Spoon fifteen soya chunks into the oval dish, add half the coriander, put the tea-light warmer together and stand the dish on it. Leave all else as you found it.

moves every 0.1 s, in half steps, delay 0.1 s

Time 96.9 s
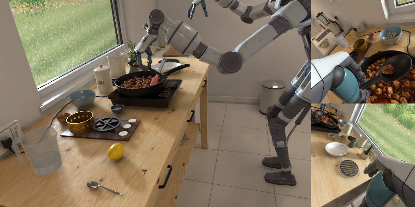C525 R583561781500600500404500471119t521486652i530630654m506630655e695573806 L477595572509599505573490568013t521461653i530429655m506427655e587599564

hold
hold
hold
Lm500504498
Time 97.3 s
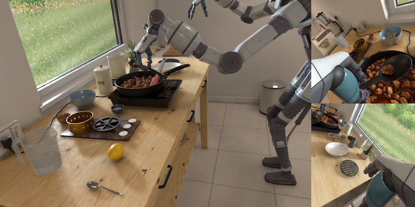C525 R583561781500600500404500471119t521486652i530630654m506630655e695573806 L477595572509599505573490568013t521461653i530429655m506427655e587599564

hold
hold
hold
hold
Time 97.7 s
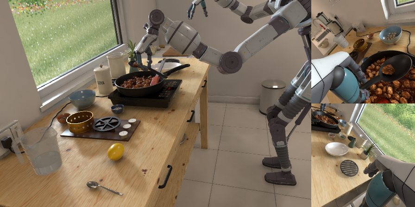C525 R583561781500600500404500471119t521486652i530630654m506630655e695573806 L477595572509599505573490568013t521461653i530429655m506427655e587599564

hold
hold
hold
hold
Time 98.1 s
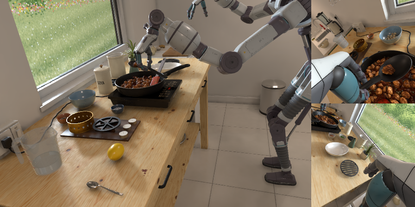C525 R583561781500600500404500471119t521486652i530630654m506630655e695573806 L477595572509599505573490568013t521461653i530429655m506427655e587599564

hold
hold
hold
hold
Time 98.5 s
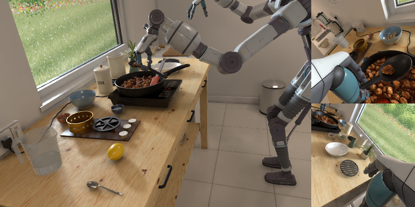C525 R583561781500600500404500471119t521486652i530630654m506630655e695573806 L477595572509599505573490568013t521461653i530429655m506427655e587599564

hold
Lt505484495
hold
hold
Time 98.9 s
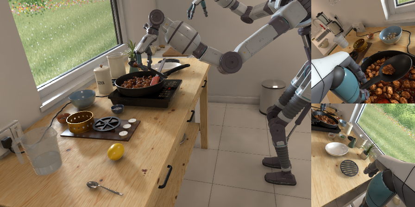C525 R583561781500600500404500471119t521486652i530630654m506630655e695573806 L477595572509599505573490568013t522461653i530429655m506427655e587599564

hold
hold
hold
hold
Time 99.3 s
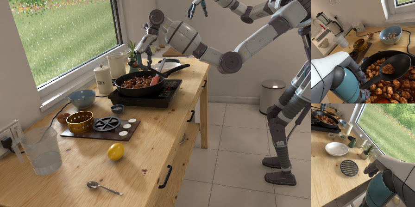C525 R583561781500600500404500471119t521486652i530630654m506630655e695573806 L477595572509599505573490568013t522461653i530429655m506428655e587599564

hold
hold
hold
hold
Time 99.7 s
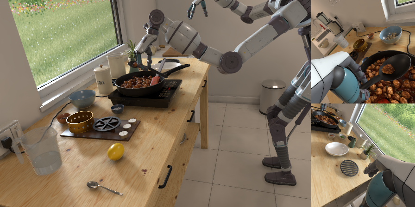C525 R583561781500600500404500471119t521486652i530630654m506630655e695573806 L477595572509599505573490568013t522461653i530429655m506428655e587599564

hold
hold
hold
hold
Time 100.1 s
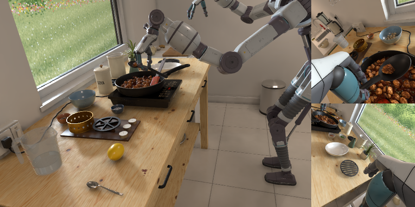C525 R583561781500600500404500471119t521486652i530630654m506630655e695573806 L477595572509599505573490568013t522461653i530429655m506428655e587599564

hold
hold
hold
hold
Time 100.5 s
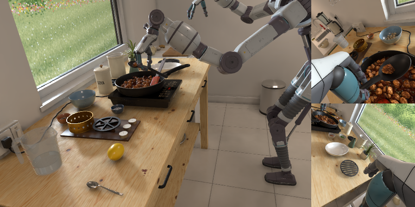C525 R583561781500600500404500471119t521486652i530630654m506630655e695573806 L477595572509599505573490568013t522461653i530429655m506428655e587599564

hold
hold
Lt503484496m500504498
hold
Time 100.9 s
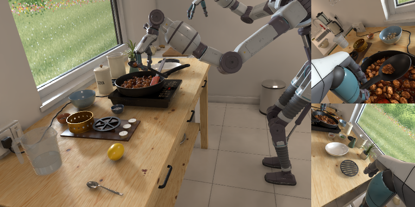C525 R583561781500600500404500471119t521486652i530630654m506630655e695573806 L477595572509599505573490568013t522461653i530429655m506428655e587599564

hold
hold
hold
hold
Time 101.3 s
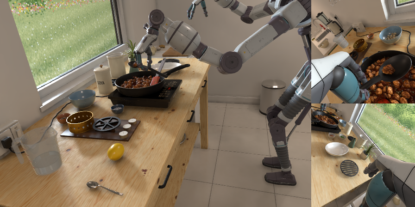C525 R583561781500600500404500471119t521486652i530630654m506630655e695573806 L477595572509599505573490568013t522462653i530429655m506428654e587599564

hold
hold
hold
hold
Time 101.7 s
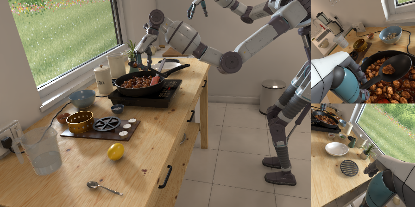C525 R583561781500600500404500471119t521486652i530630654m506630655e695573806 L477595572509599505573490568013t522462653i530429655m506428654e587599564

hold
hold
hold
hold
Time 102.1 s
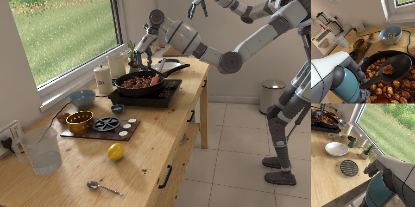C525 R583561781500600500404500471119t521486652i530630654m506630655e695573806 L477595572509599505573490568013t522462653i530429655m506428654e587599564

hold
hold
hold
hold
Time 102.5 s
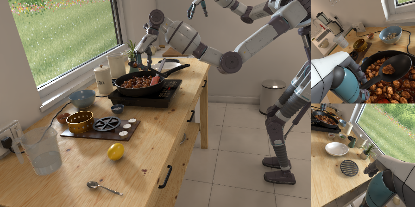C525 R583561781500600500404500471119t521486652i530630654m506630655e695573806 L477595572509599505573490568013t522462653i530429655m506428654e587599564

hold
B501503500
B502507500
L499500499 B503512500
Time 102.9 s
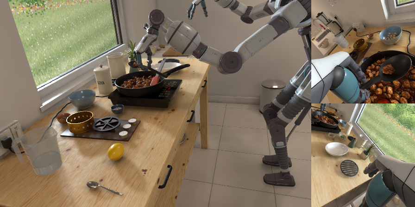C525 R582561780500600500404500471119t521486652i530630654m506630655e694573805 L477594572509600505573490568013t522462653i530429655m506428654e586599563

B504517500
B505522500
B506526499
B507530499
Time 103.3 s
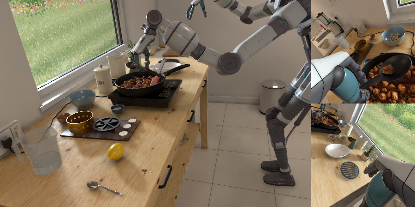C525 R578561774500600500404500471119t521486652i530630654m506630655e690573798 L473594565509600505573490568013t522462653i530429655m506428654e581599556

B508533499
B509535500
B509537500
B509538500
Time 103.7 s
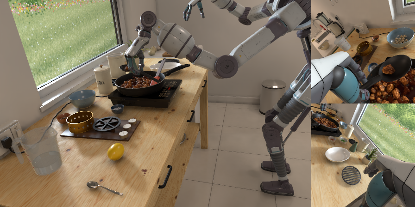C525 R571561762500600500404500472119t521486652i530630654m506630655e682573785 L465595553509599505573490567013t522462653i530429655m506428654e573599543

B509539499
B509538499
B509538499
B509537500
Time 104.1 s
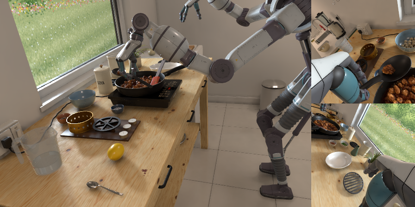C525 R562561747500600500404500472119t521486652i530630654m506630655e674573771 L456595539509599505573490567013t522462653i530429655m506428654e564599530

B509535499
B508532499
B507528499
B506525500
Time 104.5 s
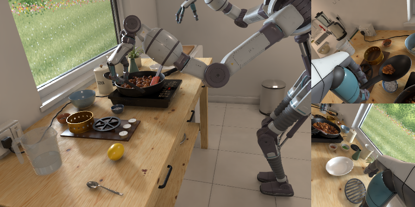C525 R554561735500600500404500472119t521486652i530630654m506630655e667573759 L448595527509599505574490567013t522462653i530429655m506428654e557599518

B505521500
B504517500
B503512500
B502507500
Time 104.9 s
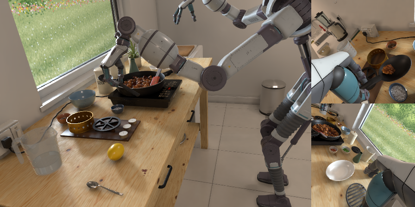C525 R550561728500600500404500472119t521486652i530630654m506630655e663573753 L443595520509599505574490567013t522462653i530429655m506428654e552599512

hold
hold
hold
hold
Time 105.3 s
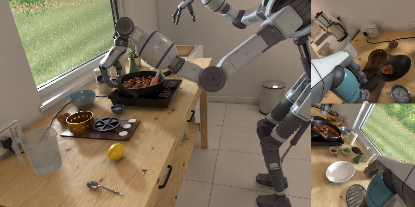C525 R550561728500600500404500472119t521486652i530630654m506630655e662573753 L443595520509599505574490567013t522462653i530429655m506428654e552599511

hold
hold
hold
hold
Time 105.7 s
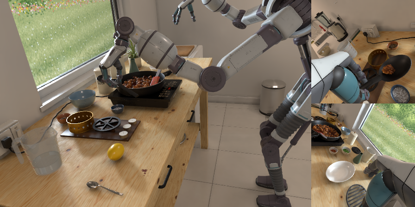C525 R549561727500600500404500472119t521486652i530630654m506630655e662573753 L443595519509599505574490567013t522462653i530429655m506428654e552599511

hold
hold
hold
hold
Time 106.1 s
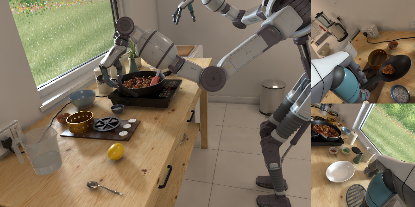C525 R550561727500600500404500472119t521486652i530630654m506630655e662573753 L443595519509599505574490567013t522462653i530429655m506428654e552599511

hold
hold
hold
hold
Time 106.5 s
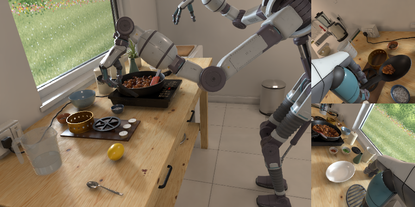C525 R550561727500600500404500472119t521486652i530630654m506630655e662573753 L443595519509599505574490567013t522462653i530429655m506428654e552599511

hold
hold
hold
hold
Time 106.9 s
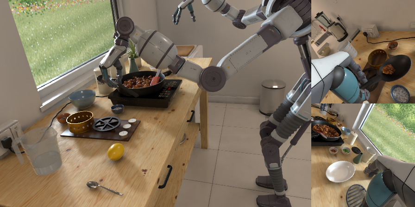C525 R550561727500600500404500472119t521486652i530630654m506630655e662573753 L443595519509599505574490567013t522462653i530429655m506428654e552599511

hold
hold
hold
hold
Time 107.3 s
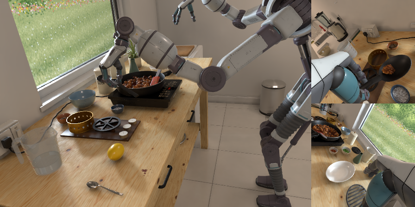C525 R550561727500600500404500472119t521486652i530630654m506630655e662573753 L443595519509599505574490567013t522462653i530429655m506428654e552599511

hold
Lt502483495
hold
hold
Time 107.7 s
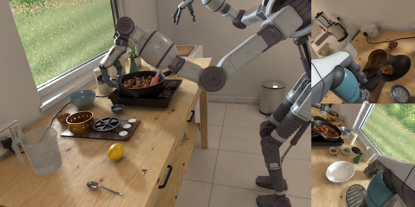C525 R550561727500600500404500472119t521486652i530630654m506630655e662573753 L443595519509599505574490567013t521462653i530429655m506428654e552599511

hold
hold
hold
hold
